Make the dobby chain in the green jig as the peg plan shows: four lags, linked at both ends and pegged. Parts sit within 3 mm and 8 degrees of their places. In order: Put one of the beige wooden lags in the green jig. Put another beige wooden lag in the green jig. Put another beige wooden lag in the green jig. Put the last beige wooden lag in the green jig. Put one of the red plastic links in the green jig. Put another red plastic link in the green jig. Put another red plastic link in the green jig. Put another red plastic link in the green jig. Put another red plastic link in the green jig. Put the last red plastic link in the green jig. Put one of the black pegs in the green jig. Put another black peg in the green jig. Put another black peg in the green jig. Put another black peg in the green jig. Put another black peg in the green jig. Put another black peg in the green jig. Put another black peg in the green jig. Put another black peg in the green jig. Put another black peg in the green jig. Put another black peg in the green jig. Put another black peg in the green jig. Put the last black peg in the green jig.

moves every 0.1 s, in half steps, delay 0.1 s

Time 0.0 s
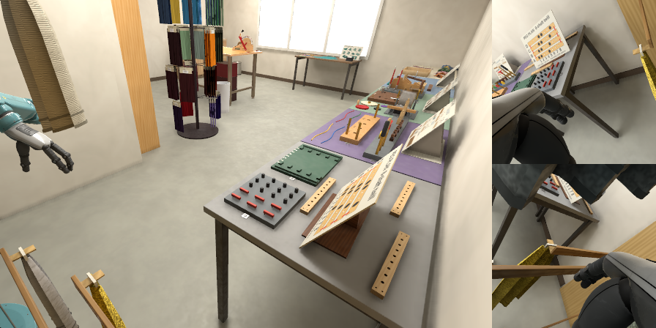C530 R358605318500600500600500504096t515488623i521606624m504606625e316578249 L357600405500600500400500496096t515512623i521394624m504394625e307578467

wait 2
B500501500
B500503499
B500504498
B500505498
B500506498
B501507498
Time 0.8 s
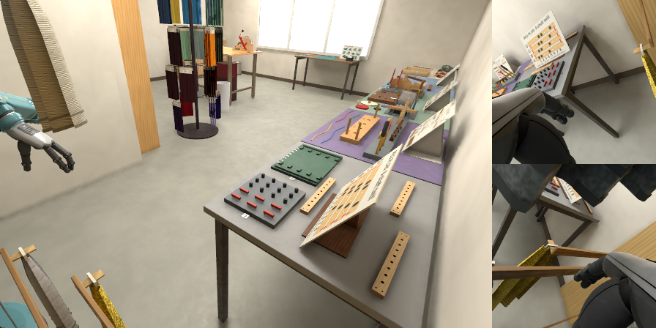C530 R357605319500600500600500504096t515488623i521606624m504606625e316578250 L357600406500600500400500497096t515512623i521394624m504394625e307578468

B501508498
B500509497
B500509497
B500510497
B501510497
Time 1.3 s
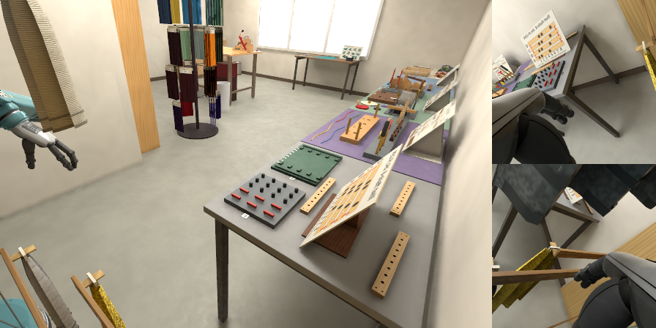C530 R357605323500600500600500503096t515488623i521606624m504606625e315578254 L358600409500600500400500498096t515512623i521394624m504394625e308578472

B501510496
B501510496
B500510497
B500510497
B500510497
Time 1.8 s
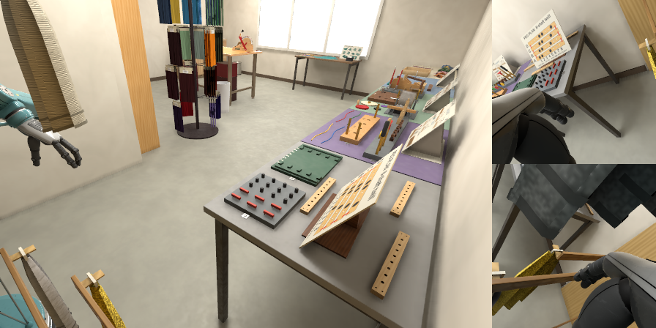C530 R357605327500600500600500501096t515488623i521606624m504606625e314578259 L359600413500600500400500499096t515512623i521394624m504394625e310578477

B501509497
B501508497
B500507498
B500507498
B500506498
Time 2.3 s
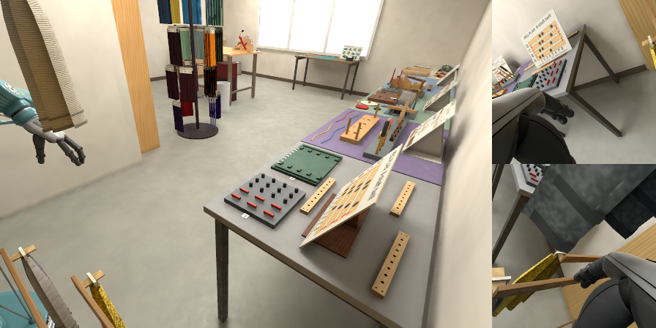C530 R357605330500600500600500500096t515488623i521606624m504606625e313578263 L359600417500600500400500500096t515512623i521394624m504394625e311578481

B500504498
B500503499
hold
hold
hold
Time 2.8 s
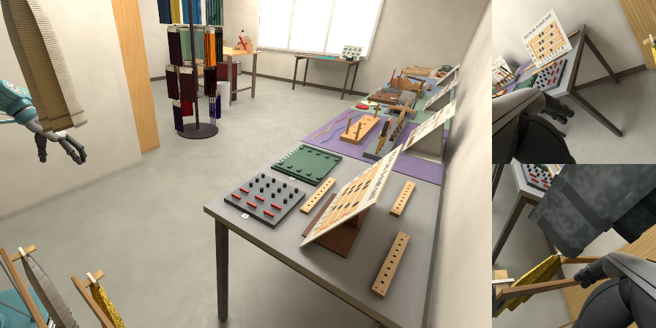C530 R356605332500600500600500500096t515488623i521606624m504606625e312578265 L360600418500600500400500500096t515512623i521394624m504394625e312578483

B500502500
B500503499
B500504499
B500504499
B501504498
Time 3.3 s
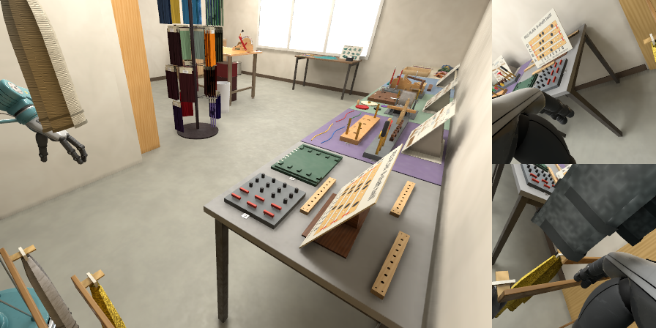C530 R356605333500600500600500500096t515488623i521606624m504606625e312578266 L360600419500600500400500501096t515512623i521394624m504394625e312578484

B501505498
B500505498
B500505499
B500504499
B500503499
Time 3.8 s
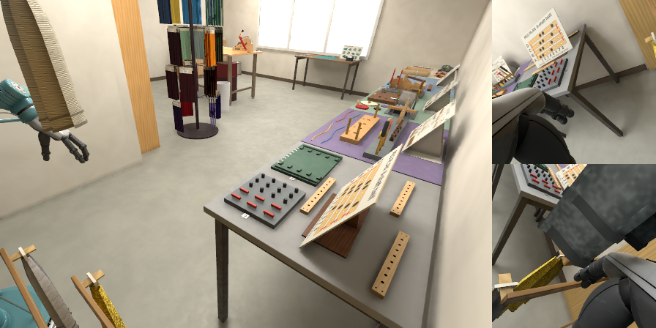C530 R356605335500600500600500499096t515488623i521606624m504606625e311578268 L360600421500600500400500501096t515512623i521394624m504394625e313578486

B500503499
hold
hold
hold
hold
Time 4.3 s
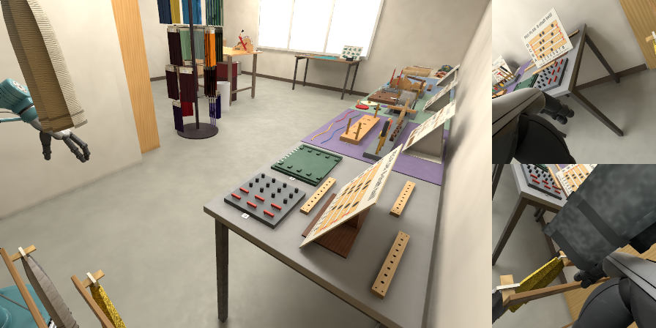C530 R356605336500600500600500499096t515488623i521606624m504606625e311578269 L360600422500600500400500502096t515512623i521394624m504394625e313578487

R500500500
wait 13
B499500500
B492503497
B479508493
B466513488
